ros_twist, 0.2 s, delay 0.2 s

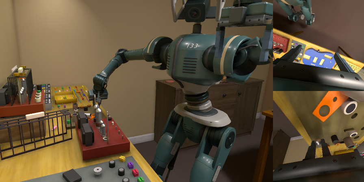R 326 -488 38, -8 -50 -86, 99 -15 0, 19. L 252 332 408, 0 0 -100, 0 100 0, 110. Base. Camera 767 612 437, -54 -80 -25, -83 56 2

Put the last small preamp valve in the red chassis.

right_twist: {linear: {x: 0.004, y: 0.005, z: 0.018}, angular: {x: 0.69, y: -0.12, z: -0.05}}
right_gripper: {position: 0.000}
left_twist: {linear: {x: 0.000, y: 0.000, z: 0.000}, angular: {x: 0.00, y: 0.00, z: 0.00}}
left_gripper: {position: 0.110}
cmd_vel: {linear: {x: 0.000, y: 0.000}, angular: {z: 0.00}}
